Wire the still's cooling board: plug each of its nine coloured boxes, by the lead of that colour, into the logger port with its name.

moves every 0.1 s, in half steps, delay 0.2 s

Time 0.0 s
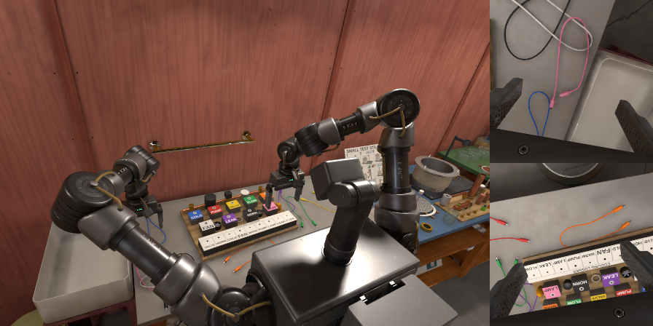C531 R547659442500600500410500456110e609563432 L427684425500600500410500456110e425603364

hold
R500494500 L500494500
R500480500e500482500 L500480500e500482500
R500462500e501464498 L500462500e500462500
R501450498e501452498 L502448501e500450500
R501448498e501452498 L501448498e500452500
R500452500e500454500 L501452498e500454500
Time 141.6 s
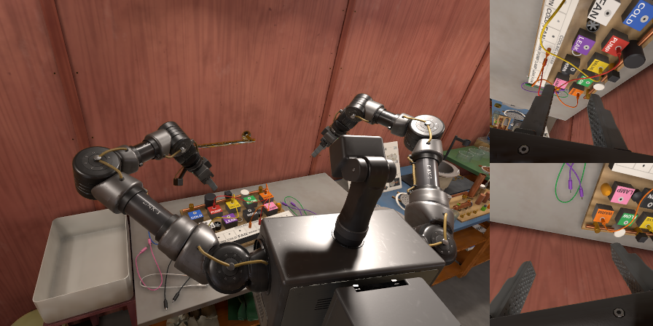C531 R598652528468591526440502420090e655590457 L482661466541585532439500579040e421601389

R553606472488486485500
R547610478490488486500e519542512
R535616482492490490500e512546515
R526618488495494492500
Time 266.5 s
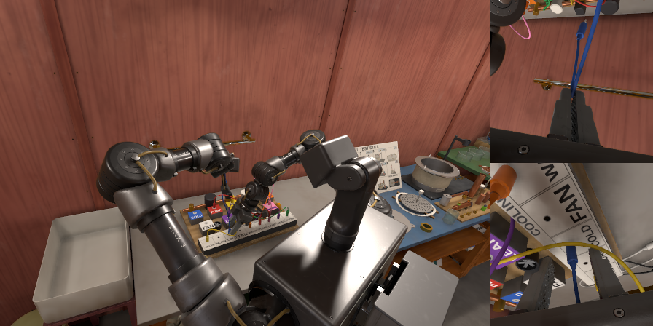C531 R503711464456590491520500402046e583622498 L493639469507556582400500509003e447587366

R506384509500490500500 L485516509493528500500
R499390528500480500500 L489510510493522500500
R493400548502472501500 L491508506496516500500
R487408565501466503500
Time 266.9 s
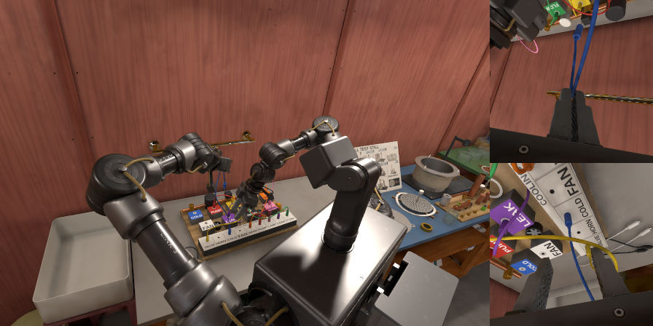C531 R505692465457590490523501403046e589610497 L490642471520560577403500526003e443592365

R485416576501462503500
R482420581501462506500e501464487
R484426578502462504500 L500500500
R487438565502468504500
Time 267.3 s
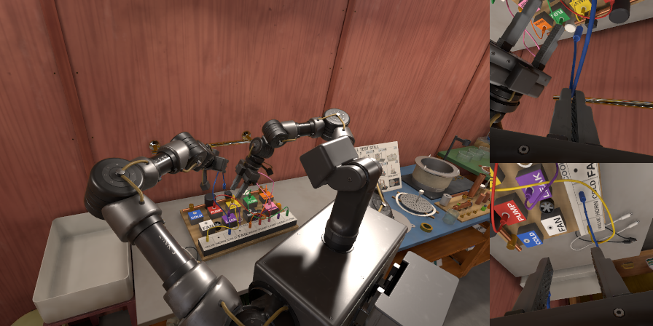C531 R503671478459589480546502411046e594601494 L489643472526562574405500533003e442594365

R489454547501476503500
R495474527502486501500
R498490511
hold
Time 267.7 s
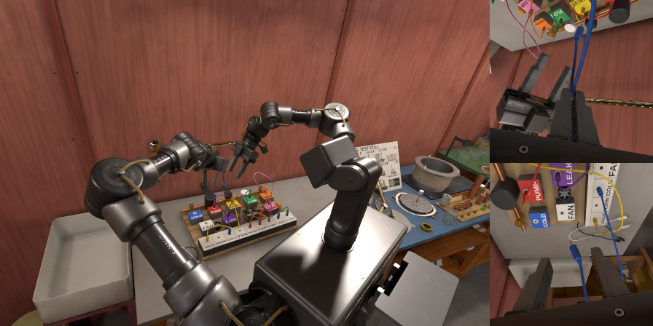C531 R501661489461588473562503422046e591596492 L489643472526562574405500532003e442594365

hold
hold
hold
hold
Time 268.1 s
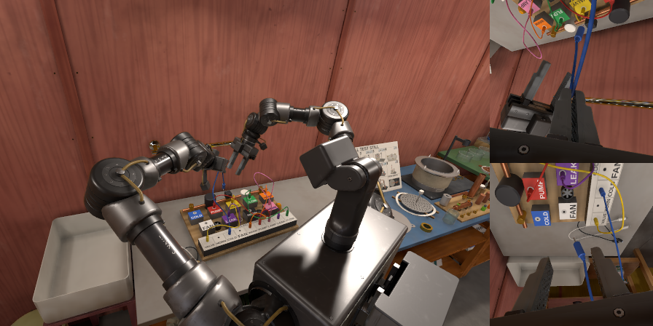C531 R501659491462588473564504423046e590595491 L489643472526562574405500532003e442594365

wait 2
R488520485507500504500
R473538471515500507500
R463554460522500509500
R461552461525502509500
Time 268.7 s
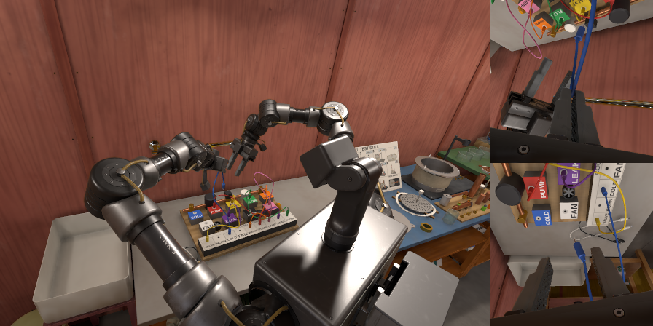C531 R499663488460589477564509423046e589597492 L489643472526562574405500532003e442594365

R467546465522502507500
R475534472516500505500e476504497
R486520484
R494508494503500502500
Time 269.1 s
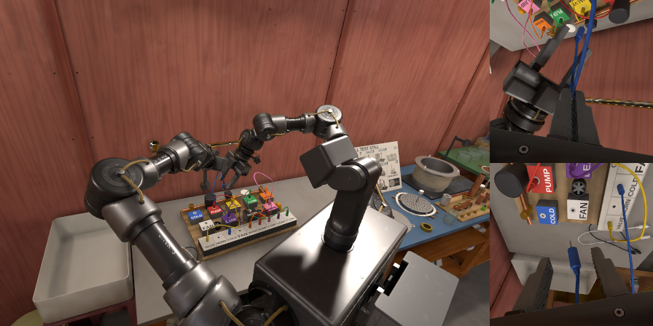C531 R492671482456589489563521425046e586599492 L488643472526562574405500532003e442594365

hold
hold
hold
hold
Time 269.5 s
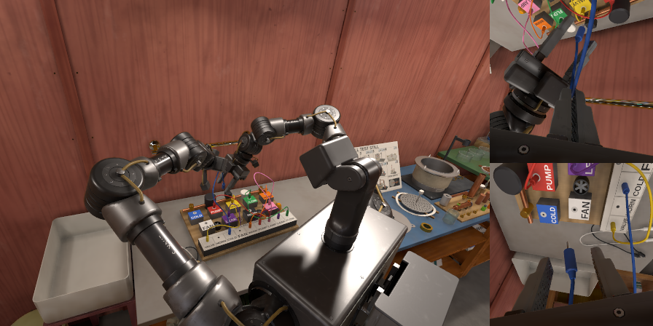C531 R491673481455589491562524426046e584599492 L489643472526562574405500532003e442594365

R500500500500500500460
R502500501500500500460
R502500501500500500460
R500500500500500500466
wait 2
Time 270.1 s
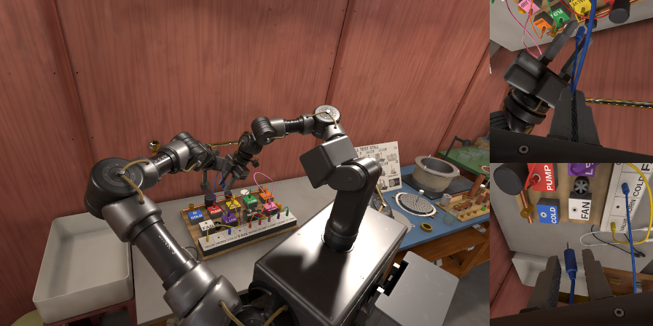C531 R491673481455589491562524426019e584599492 L489643472526562574405500532003e442594365

hold
hold
L500500500499500502540
L500500500499500502540
L500500500500500500540
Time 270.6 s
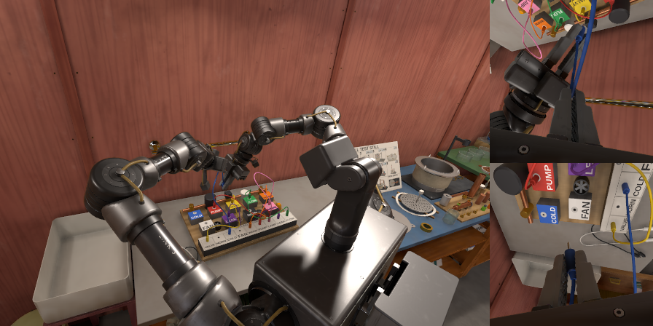C531 R491673481455589491562524426011e584599492 L489643472526562574405500532003e442594365

L501500498500500500540
L501500498500500500540
R501498498 L500500500500500500540
L500500500500500500530
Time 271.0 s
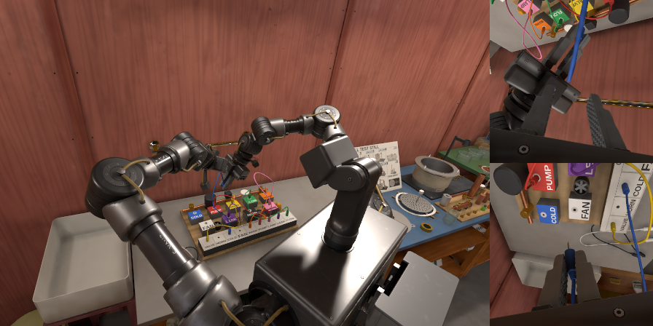C531 R491673481455589491562524426011e584599492 L489643472526562574405500532046e442594365

hold
R500500500
hold
hold
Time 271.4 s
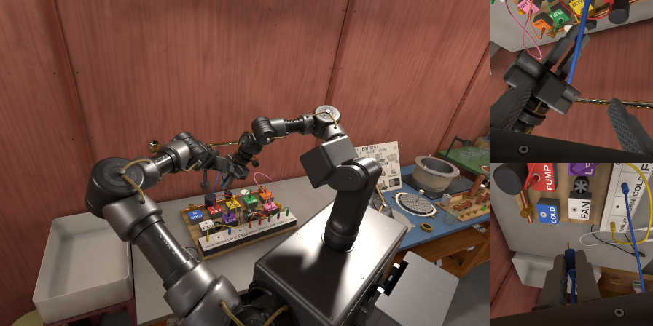C531 R491673481455589491562524426011e584599492 L489643472525562574405500533090e442593365

hold
L498482492
L492452479
R485502505496502500500 L486428463499504502500e497456456
R458506514490508501500 L482424453498512503500e495454447
R427512525484514499500 L481450455494522506500
